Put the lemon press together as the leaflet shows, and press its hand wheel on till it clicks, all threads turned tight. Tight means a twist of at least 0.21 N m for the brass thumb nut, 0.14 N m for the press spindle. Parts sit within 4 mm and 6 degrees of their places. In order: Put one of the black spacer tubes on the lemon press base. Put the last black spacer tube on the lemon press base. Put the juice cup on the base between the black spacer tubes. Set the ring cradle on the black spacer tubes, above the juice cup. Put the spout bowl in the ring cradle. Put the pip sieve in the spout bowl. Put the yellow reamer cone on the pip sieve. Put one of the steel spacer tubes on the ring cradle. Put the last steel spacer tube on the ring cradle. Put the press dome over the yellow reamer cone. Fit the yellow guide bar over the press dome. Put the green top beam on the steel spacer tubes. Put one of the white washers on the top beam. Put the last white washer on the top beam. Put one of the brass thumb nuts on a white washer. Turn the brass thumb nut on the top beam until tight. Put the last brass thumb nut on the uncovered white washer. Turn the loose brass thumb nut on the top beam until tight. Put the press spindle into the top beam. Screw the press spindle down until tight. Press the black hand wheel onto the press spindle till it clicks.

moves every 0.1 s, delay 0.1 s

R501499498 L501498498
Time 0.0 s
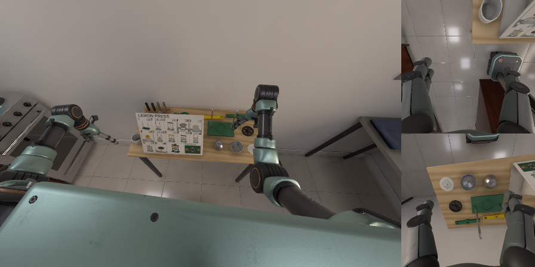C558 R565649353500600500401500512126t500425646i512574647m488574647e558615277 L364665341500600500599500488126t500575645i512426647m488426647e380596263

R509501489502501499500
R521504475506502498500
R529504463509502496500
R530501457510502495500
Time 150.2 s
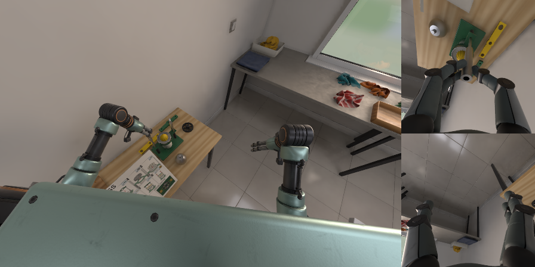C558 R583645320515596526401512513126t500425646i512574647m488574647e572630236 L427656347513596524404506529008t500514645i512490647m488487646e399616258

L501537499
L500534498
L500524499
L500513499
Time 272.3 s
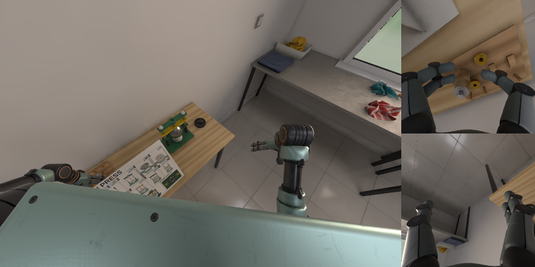C558 R583645320515596526401512513126t500425646i512574647m488574647e572630237 L355694287500600500402500480042t500531630i512471631m488472631e366571239

L489509496500498500500
L498501498
hold
hold
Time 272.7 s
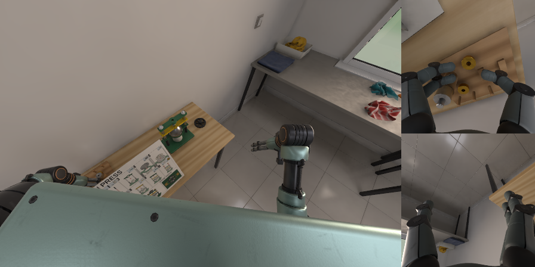C558 R584645320515596526401512513126t500425646i512574647m488574647e573630237 L351697286501600500403501477042t500531630i512471631m488472631e369579236

hold
hold
L500511499
L501523499500500501500
L502525499
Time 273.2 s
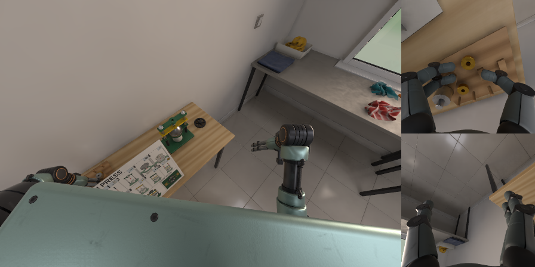C558 R583645320515596526402512513126t500425646i512574647m488574647e572630237 L350699286500600500403500477042t500531630i512471631m488472631e370583235

L501519499
L502510499
hold
L501499499500500500500
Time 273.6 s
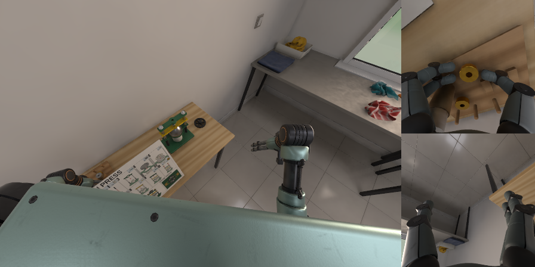C558 R583645320515596526401512513126t500425646i512574647m488574647e572630237 L351708286500600500403500477042t500531630i512471631m488472631e377594234

hold
hold
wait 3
L501498499
hold
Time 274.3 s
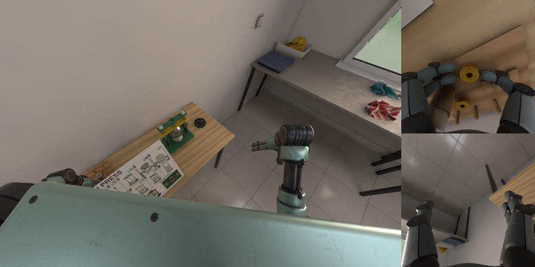C558 R583645320515596526401512513126t500425646i512574647m488574647e572630237 L351708286500600500403500477042t500531630i512471631m488472631e377594235

hold
hold
L501500499t500493500i500505500m500506500
L500501498
Li500506499
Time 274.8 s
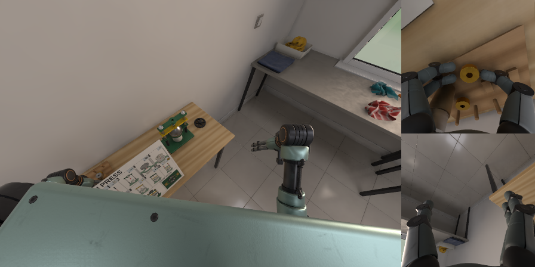C558 R583645320515596526401512513126t500425646i512574647m488574647e572630237 L351708286500600500403500477037t500527630i512473631m488474631e377594235

Li500505499m500506499
Lt500503500i500505500m500506500
Li500505500
Li500505500m500505500
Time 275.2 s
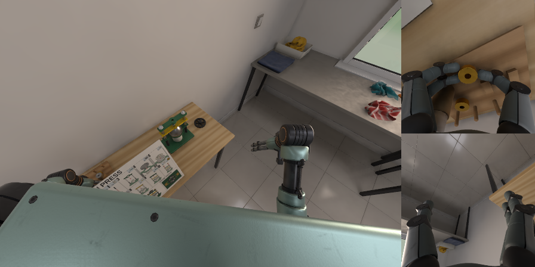C558 R583645320515596526401512513126t500425646i512574647m488574647e572630237 L351709285500600500403500477028t500525630i512479631m488481631e377595235

Li500505500m500506499
Li500505500
Li500505500m500505500
Li500505500m500499500
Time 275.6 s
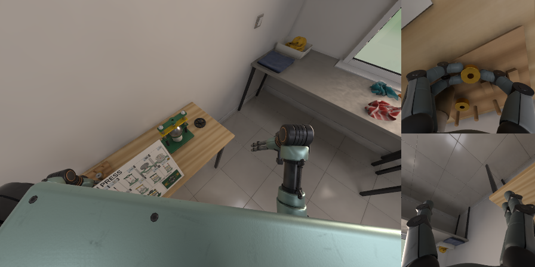C558 R583645320515596526401512513126t500425646i512574647m488574647e572630237 L351709285500600500403500477026t500528630i512484631m488486631e377595235

Lt500494498i500501499m500501499
Lt500491497i500501498m500502498
Lt500490497i500502498m500504498
Lt500493498i500504498
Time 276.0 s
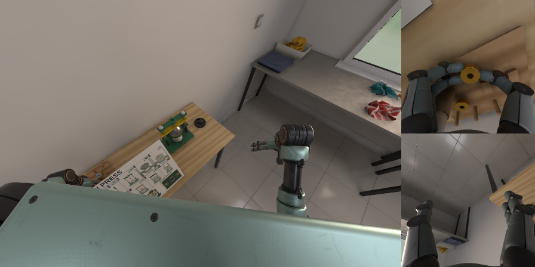C558 R583645320515596526401512513126t500425646i512574647m488574647e572630237 L351709285500600500403500477023t500525630i512484631m488486630e377595235

Lt500493498i500506498m500506498
Li500507497
L502497499
L504488499
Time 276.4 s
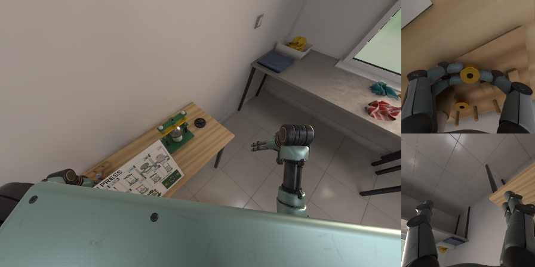C558 R583645320515596526401512513126t500425646i512574647m488574647e572630237 L351708285500600500403500477022t500525630i512484631m488486631e377595235

L508478500t500492497
L521476502
L534478506m500506497
L541478512t500491496i500507497m500507497
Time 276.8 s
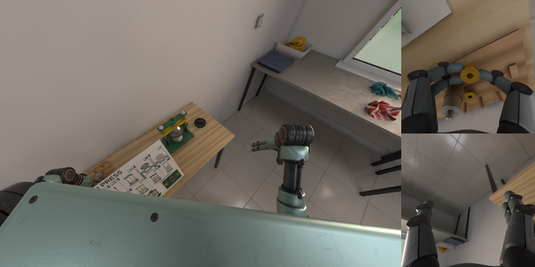C558 R584645320515595526402512513126t500425646i512574647m488574647e573630237 L357701286500600500403500477022t500525630i512484631m488486631e372585233

L543477518
L540477524
L536477529500499500500
L532476533500493500500
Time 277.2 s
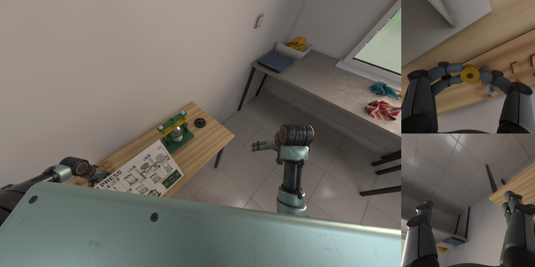C558 R583645320515596526402512513126t500425646i512574647m488574647e572630237 L374691296499600500403499477022t500524630i512484631m488486631e369579236

L529476536500486499500
L527476538500482499500
L526476538500479500500
L525476539500476500500
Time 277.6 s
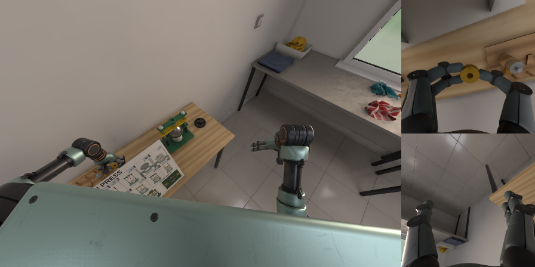C558 R583645320515596526402512513126t500425646i512574647m488574647e572630237 L387681312500600500410500456022t500524630i512484631m488486631e372588240

L524476539500474500500
L525476540500472500500
L525477539500471500500
L526478539500469501500
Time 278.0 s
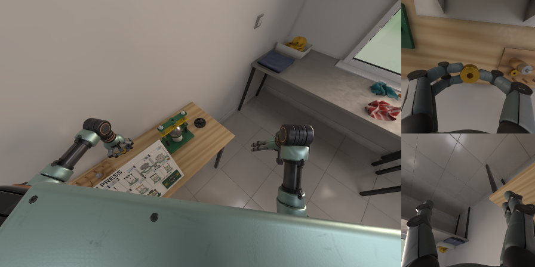C558 R583645320515595526402512513126t500425646i512574647m488574647e572630237 L396672328500600499431500428022t500524630i512484631m488486631e383603250

L527478539501468501500
L529478538501467500500
L530479536500467500500
L532479536500466501500
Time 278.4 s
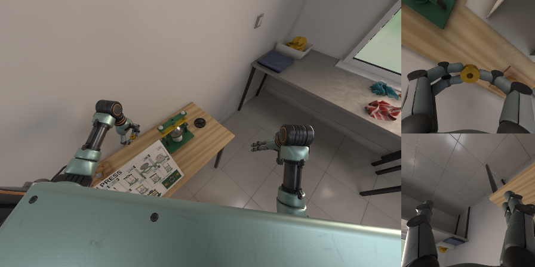C558 R583645320515596526402512513126t500425646i512574647m488574647e572630236 L409662347501600500479500402022t500524630i512484631m488486631e399614266

L534480534500466501500
L537482532501466500500
L539483530501466500500
L540485527500468501500
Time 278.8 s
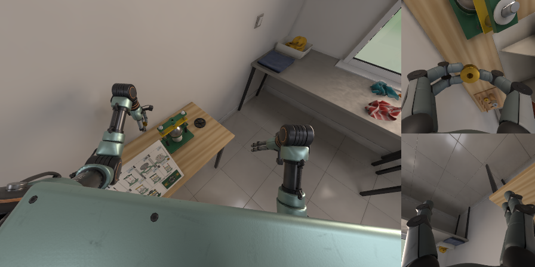C558 R583645320515596526402512513126t500425646i512574647m488574647e572630236 L424654362501600500531499405022t500524630i512484631m488486631e418615284

L543486525500469501500
L546487523501469500500
L545489520501472500500
L547491518501473500500
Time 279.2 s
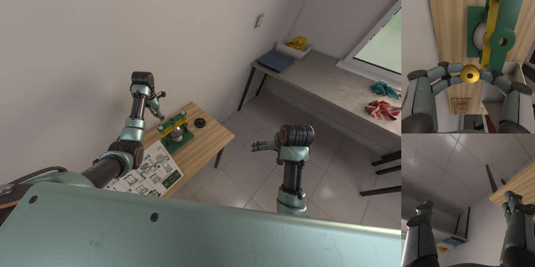C558 R583645320515596526402512513126t500425646i512574647m488574647e572629236 L443649374500600500571500429022t500524630i512484631m488486631e436611296

L548493516500475500500
L548495514500478500500
L548497512501480500500
L538501508501485500500
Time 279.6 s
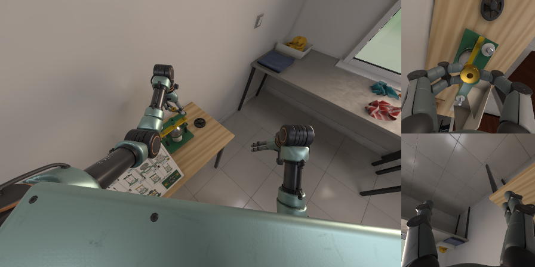C558 R583645320515596526401512513126t500425646i512574647m488574647e572630236 L464646381500600499591500459022t500524630i512484631m488486631e451603303

L529504505501490500500
L514503502501495500500
hold
hold
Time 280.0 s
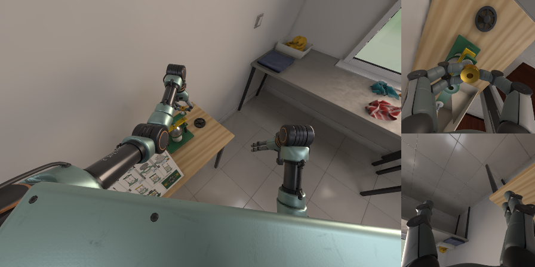C558 R583645320514596526401511513126t500425646i512574647m488574647e571630236 L474648384499600500596500471022t500524630i512484631m488486631e459598306

L499499498
hold
hold
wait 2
L498499498
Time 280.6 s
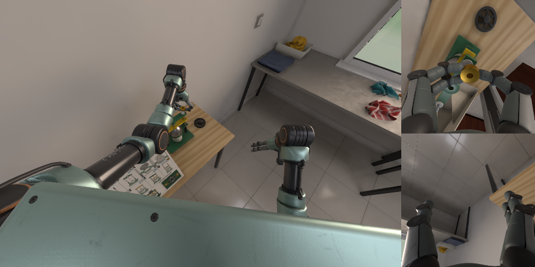C558 R583645320514596526401511513126t500425646i512574647m488574647e572630236 L474648384500600500596500471022t500524630i512484631m488486631e459599306

hold
L498499499
hold
hold
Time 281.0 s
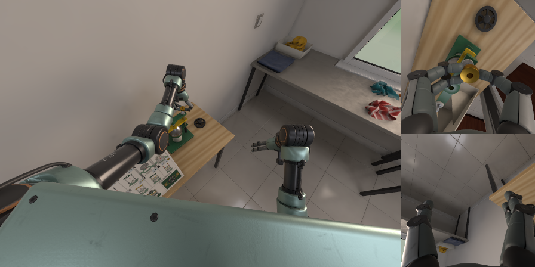C558 R583645320515596526401512513126t500425646i512574647m488574647e572630236 L474648384500600500596500471022t500524630i512484631m488486631e459599306

hold
L500499498500480500500
L500499498500459500500
L500499499500452500500
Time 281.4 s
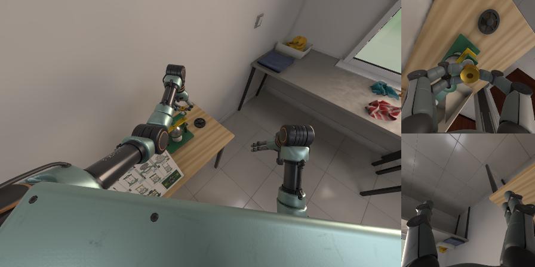C558 R583645320514596526401512513126t500425646i512574647m488574647e572630236 L474648384500600500600500492022t500524630i512484631m488486631e459599306

L499498499500453500500
L499498499500453500500
L499499498500452500500
L500499498500451500500
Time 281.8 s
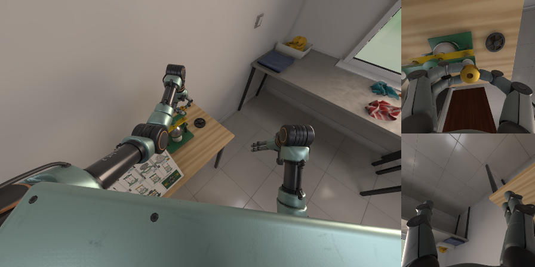C558 R583645320514596526401512513126t500425646i512574647m488574647e572630236 L474648384500600500580500560022t500524630i512484631m488486631e459599306

L500499498500456500500
L500498499500472500500
hold
hold
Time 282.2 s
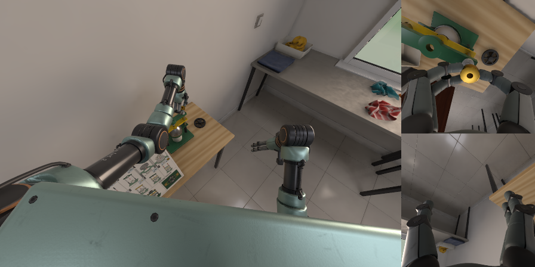C558 R583645320514596526401512513126t500425646i512574647m488574647e572630236 L474648384500600500539500592022t500524630i512484631m488486631e459599306

hold
L496486493500502500500
L493475487500503500500
L494475489501504500500
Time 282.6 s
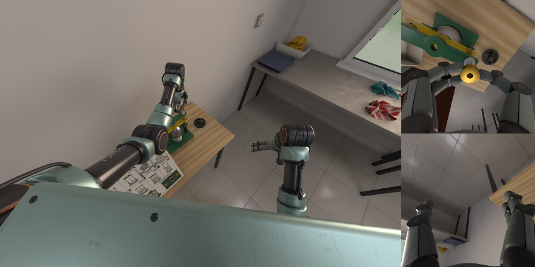C558 R583645320514596526401511513126t500425646i512574647m488574647e572629235 L473644382500600500541500591022t500524630i512484631m488486631e459599305

L498481495500504500500
L503489503499504500500
L505496508500504500500
L504507507500504500500
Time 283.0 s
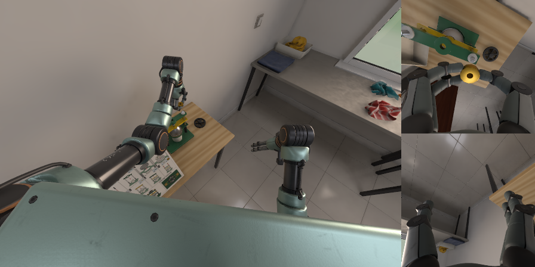C558 R583645320515596526401512513126t500425646i512574647m488574647e572630236 L473638382500600500546500589022t500524630i512484631m488486631e459599306

L502516503500504500500
L499521499500504500500
L497521496501503500500
L498513496501502500500
